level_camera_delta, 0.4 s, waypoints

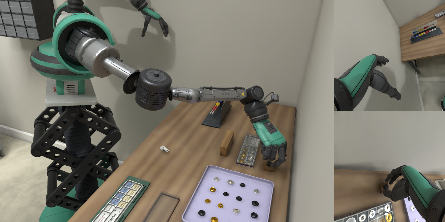R 337 558 724, 0 100 0, 53 0 -85, 22, tips 15 28 125, 24 65 126, 6 66 125, -10 40 67, -21 39 59. L -65 291 1408, 0 100 1, -100 0 -1, 96, tips 15 12 123, 21 -106 124, 4 -106 125, -13 -107 122, -28 -104 102. Base. Camera 597, 0 46 89, 100 1 0

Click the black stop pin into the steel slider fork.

R500509500500500500499t500500500i500500500m500500500r500501500l500500500 L500500500 B500500500
